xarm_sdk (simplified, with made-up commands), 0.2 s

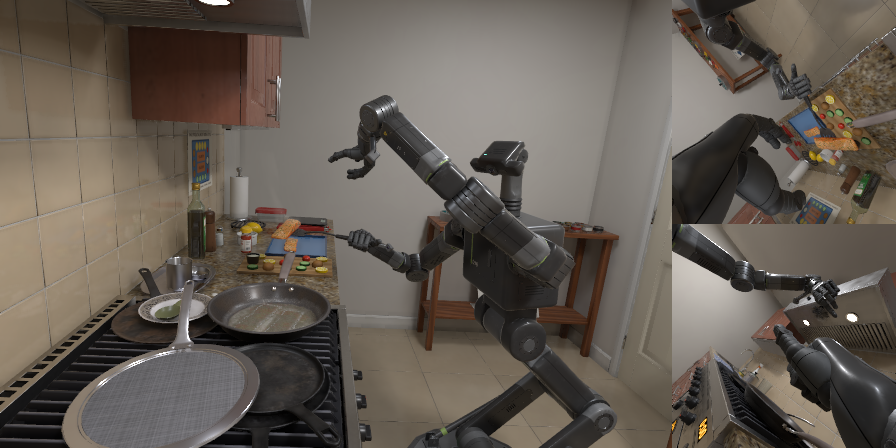R 450 -124 1026, 35 83 -44, 2 46 89, 0, tips 65 95 80, 23 47 56, 5 41 54, -12 39 51, -28 40 56. L 548 3 1325, 66 -63 -40, 74 46 49, 66, tips 15 -6 124, 24 -88 125, 6 -87 126, -10 -40 66, -22 -39 60. Base. Camera 728 1132 1417, -15 -96 -22, -99 14 6
right.set_servo_cartesian([450.0, -124.0, 1026.4, 116.4, 8.0, 161.3])
right.set_gripper_position(0)
right.move_thumb(65.1, 95.2, 79.8)
right.move_index(22.7, 46.6, 56.4)
right.move_middle(4.8, 41.4, 54.1)
right.move_ring(-12.0, 39.3, 50.6)
right.move_little(-28.2, 39.9, 55.5)
left.set_servo_cartesian([547.8, 3.1, 1324.9, 129.3, 50.8, 78.6])
left.set_gripper_position(586)
left.move_thumb(15.4, -6.3, 124.0)
left.move_index(23.9, -87.5, 125.3)
left.move_middle(6.3, -87.4, 125.5)
left.move_ring(-9.9, -39.9, 65.9)
left.move_little(-21.6, -38.9, 59.7)
base.move(0.0, 0.0, 0.0)

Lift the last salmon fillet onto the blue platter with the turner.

right.set_servo_cartesian([449.8, -125.0, 1026.9, 116.8, 8.9, 161.4])
right.move_thumb(64.9, 95.4, 79.9)
right.move_index(22.9, 49.1, 56.1)
right.move_middle(4.7, 45.2, 52.3)
right.move_ring(-12.2, 41.7, 48.3)
right.move_little(-28.5, 41.0, 54.6)
left.set_servo_cartesian([547.6, 2.0, 1325.0, 129.3, 50.8, 78.6])
left.set_gripper_position(590)
left.move_middle(6.3, -87.6, 125.6)
left.move_little(-21.4, -38.9, 59.7)
base.move(-21.8, -51.6, 1.3)
